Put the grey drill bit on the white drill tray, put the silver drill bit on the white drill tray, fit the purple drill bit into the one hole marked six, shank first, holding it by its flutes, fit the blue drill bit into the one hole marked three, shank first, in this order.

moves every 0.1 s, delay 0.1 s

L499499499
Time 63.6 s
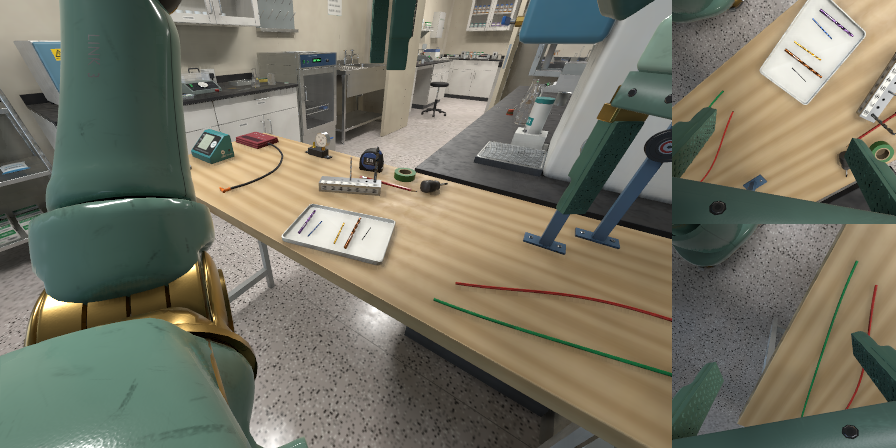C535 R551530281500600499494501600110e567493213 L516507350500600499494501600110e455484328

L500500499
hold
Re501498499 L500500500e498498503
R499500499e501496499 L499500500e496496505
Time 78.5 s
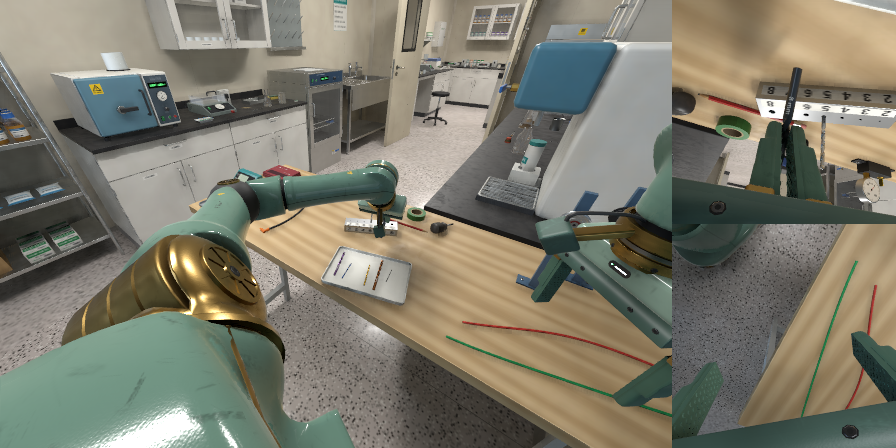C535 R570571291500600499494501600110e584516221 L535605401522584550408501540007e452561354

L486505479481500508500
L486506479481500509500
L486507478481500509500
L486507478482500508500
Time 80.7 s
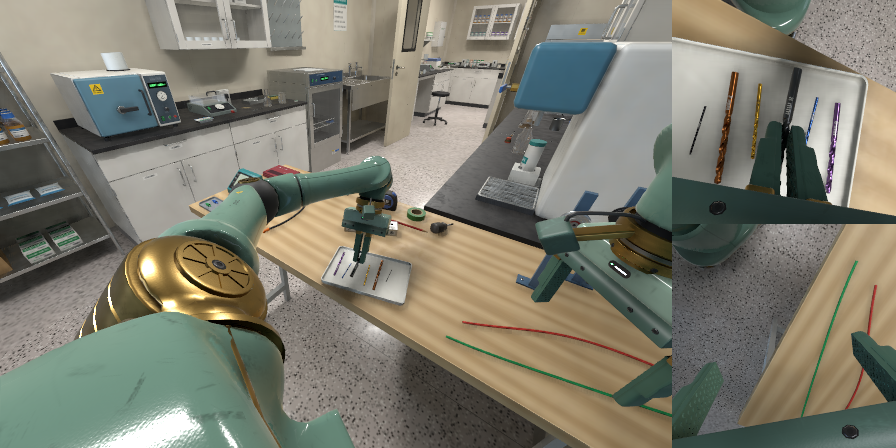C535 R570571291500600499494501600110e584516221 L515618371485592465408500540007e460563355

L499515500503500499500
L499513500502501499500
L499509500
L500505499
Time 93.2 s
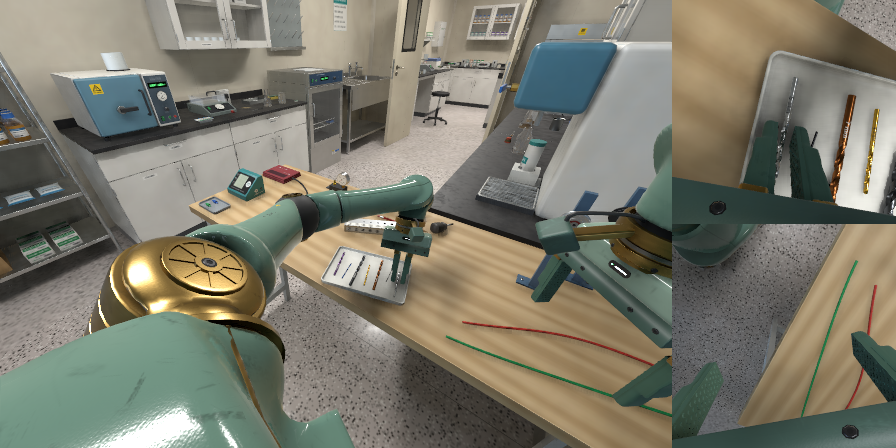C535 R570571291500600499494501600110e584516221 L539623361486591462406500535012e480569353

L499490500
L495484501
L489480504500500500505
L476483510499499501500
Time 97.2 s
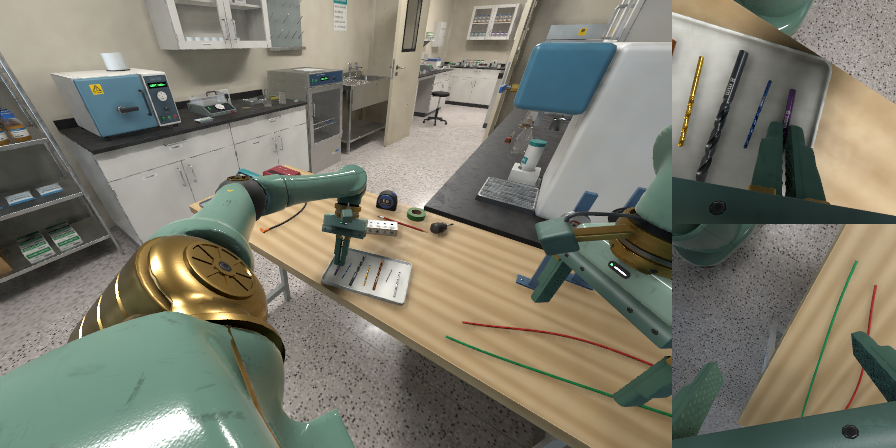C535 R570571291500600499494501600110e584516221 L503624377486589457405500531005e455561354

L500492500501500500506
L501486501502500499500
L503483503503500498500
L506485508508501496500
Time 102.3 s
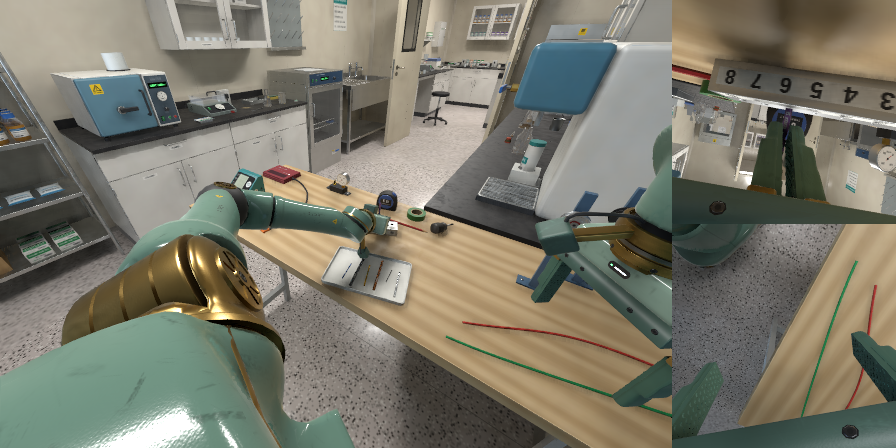C535 R570572291500600499494501600110e584516221 L534615419543544579412500548005e447563352

L499503499
hold
hold
hold
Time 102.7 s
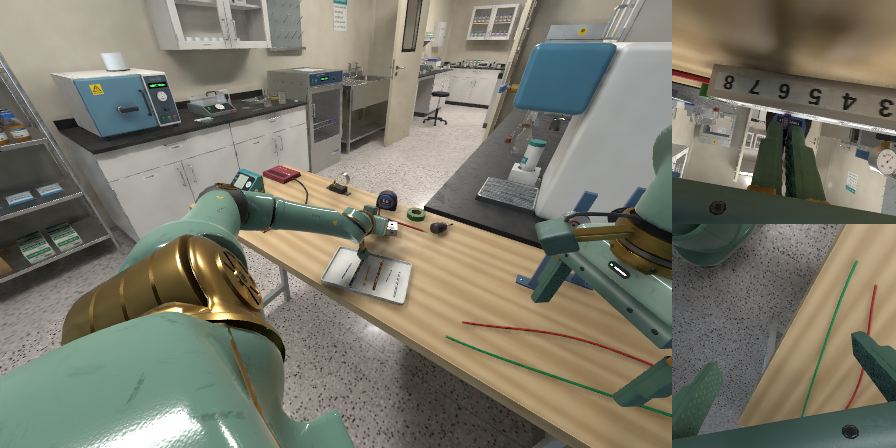C535 R570572291500600499494501600110e584516221 L534615419543544579412500548005e447563352

L500501499500500500513
hold
hold
hold
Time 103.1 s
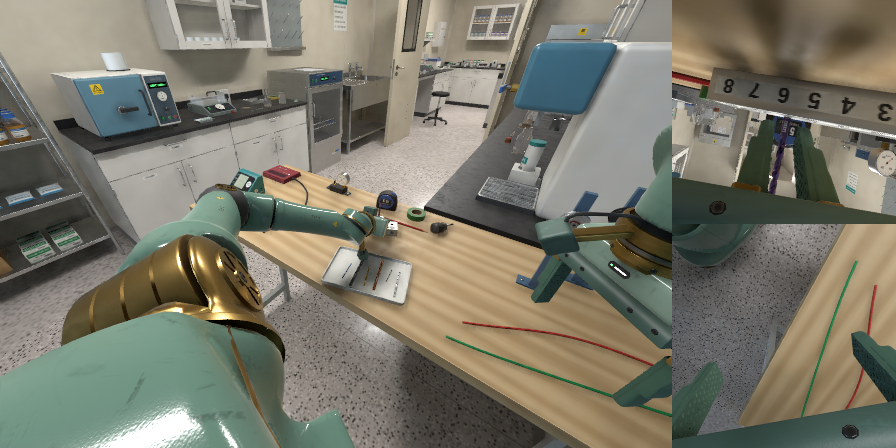C535 R570572291500600499494501600110e584516221 L534616419543544579412500548018e447564351

hold
hold
L498497497
L496495492
L492492487499500501500
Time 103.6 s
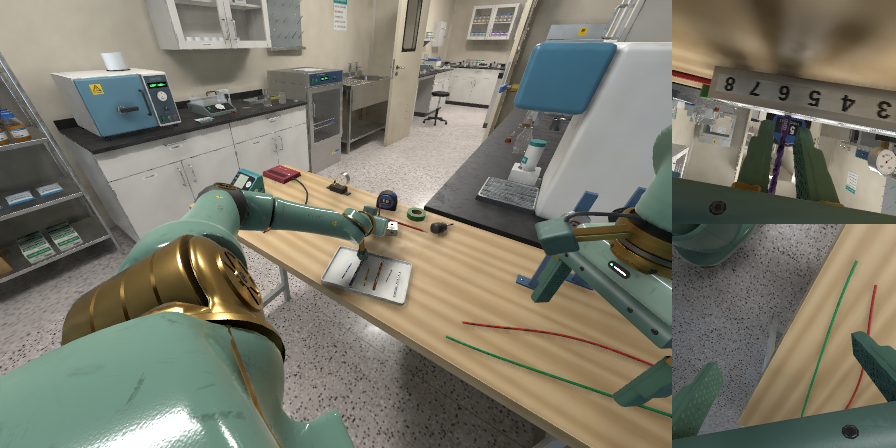C535 R570572291500600499494501600110e584516220 L534615418543544579412501548018e447563351

L490491483497500502500
L490492482493500504500
L490496482489500506496
L491498483485500508500
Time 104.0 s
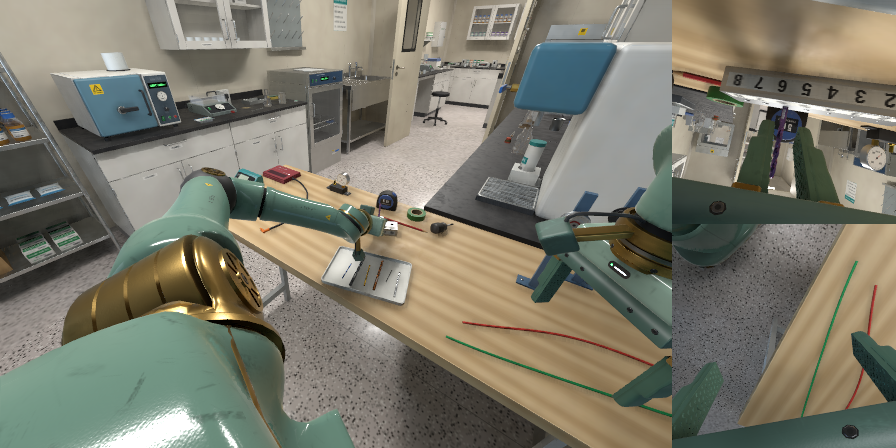C535 R570572291500600499494501600110e584516221 L529612410540554574412500548014e442554352

L491500483483499508500
L491500483482499509500
L491500483482500509500
L491499482482500509500
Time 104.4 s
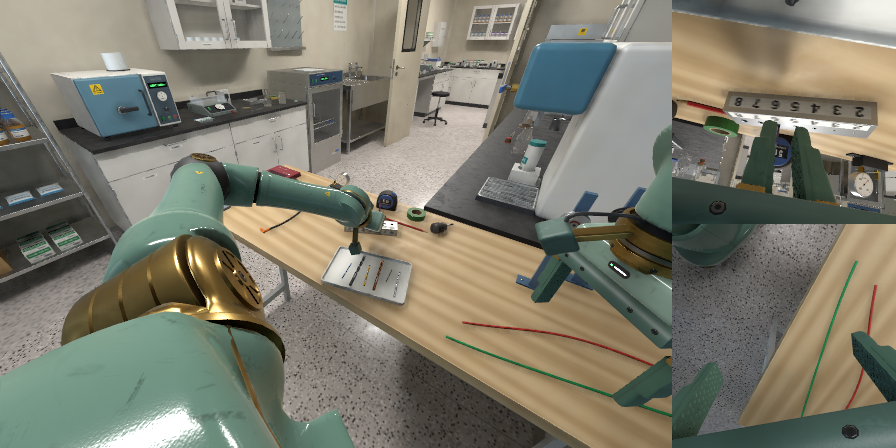C535 R570572291500600499494501600110e584516221 L526612404533572561412501547014e441550352

L491499482482500509500
L491499482482500510500
L491499482481500510500
L491500482481500509500
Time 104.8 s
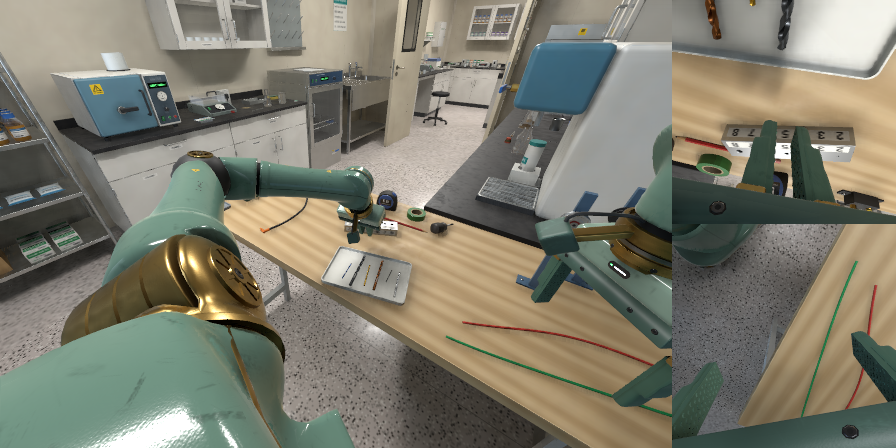C535 R570572291500600499494501600110e584516221 L522612397522589540411500546014e442548352

L491501481482500509500
L491501481482499509500
L491501482482499509500
L491501482482500510500
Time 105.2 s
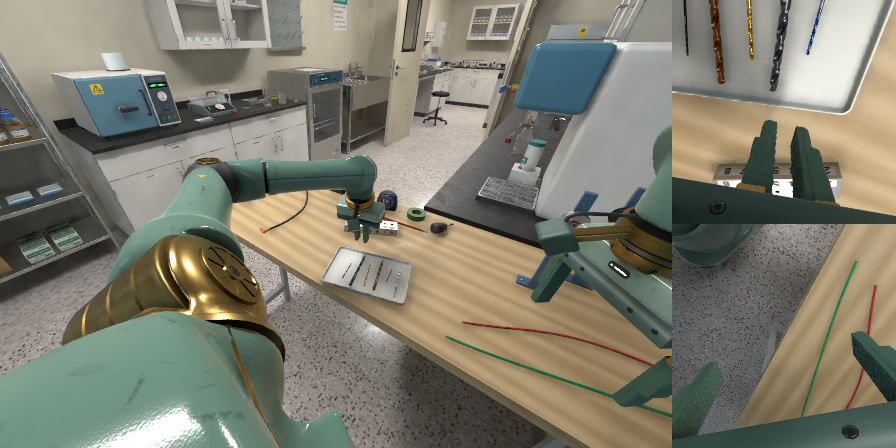C535 R570571291500600499494501600110e584516221 L518612389509598516411501545014e445552353

L490501482482500510500
L491502482482500509500
L491502481482499509500
L491502482482499509500
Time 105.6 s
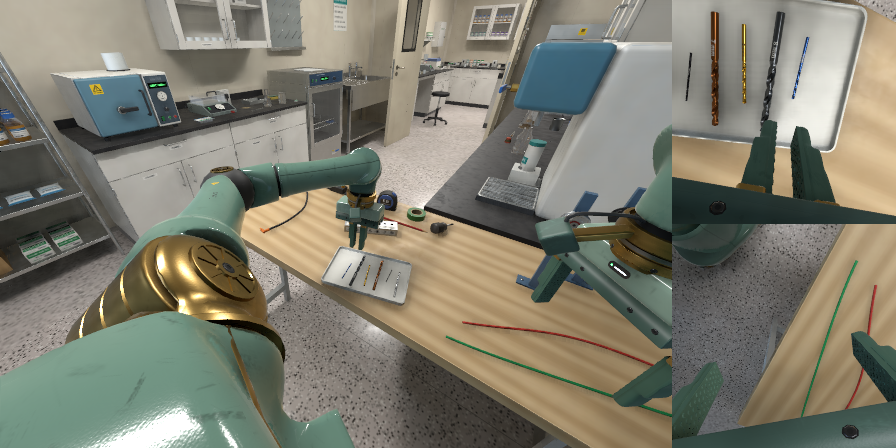C535 R570571291500600499494501600110e584516221 L514613381494599487411501545014e452557354

L491501482482500509500
L492500484484500509500
L493500486486500508500
L494500490490500505500
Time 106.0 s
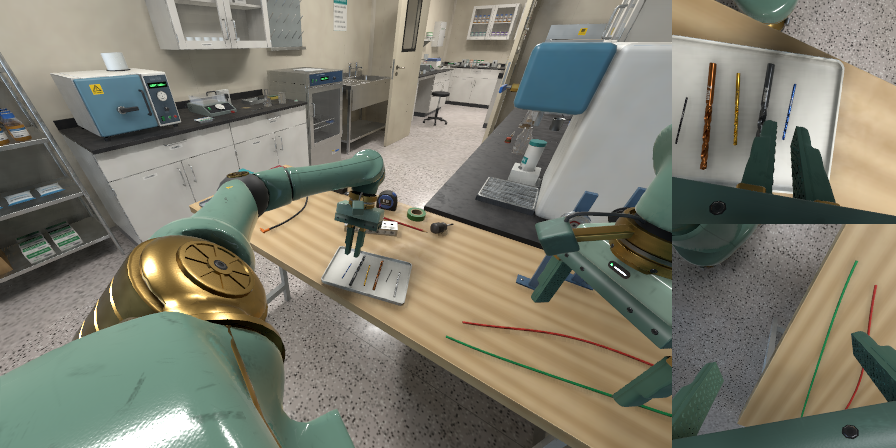C535 R570572291500600499494501600110e584516221 L510614374482592465410500544014e458559355

L496500494494500503500
L498500497
hold
hold
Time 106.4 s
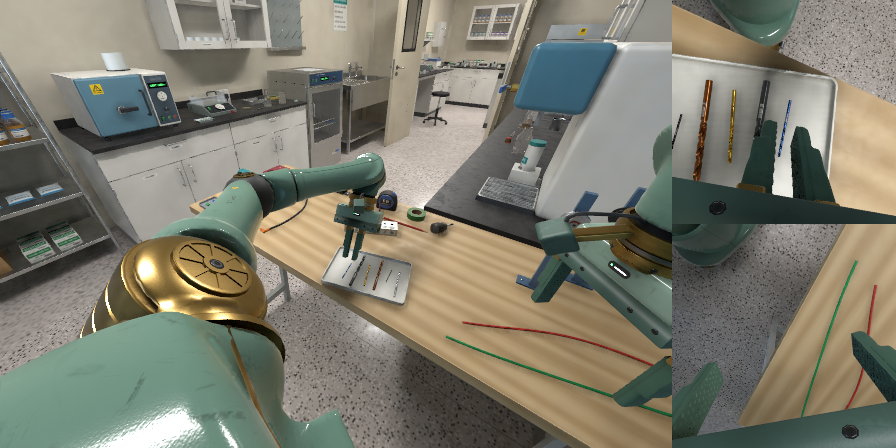C535 R570571291500600499494501600110e584516221 L509614372480589460410500544014e459560355

hold
L499502500500500500496
L499507500
L498512500
L498516501
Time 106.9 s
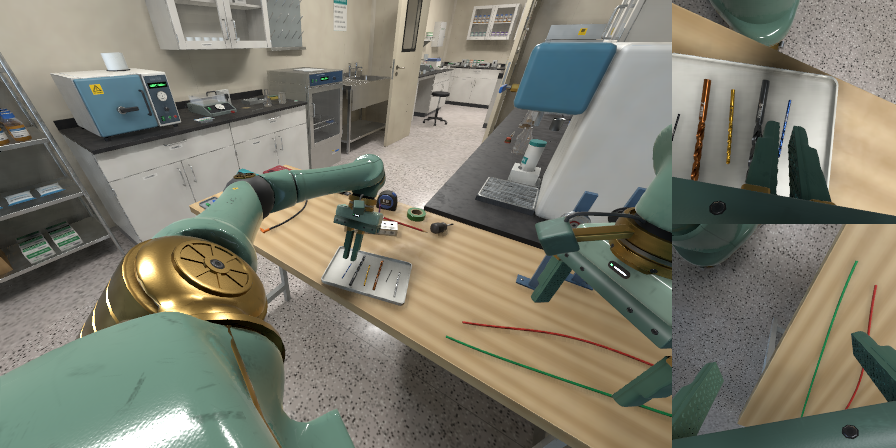C535 R570572291500600499494501600110e584516221 L509616373480589460410500545010e459561355

L498515500
L499513500
L499509500500500500500
L500507500
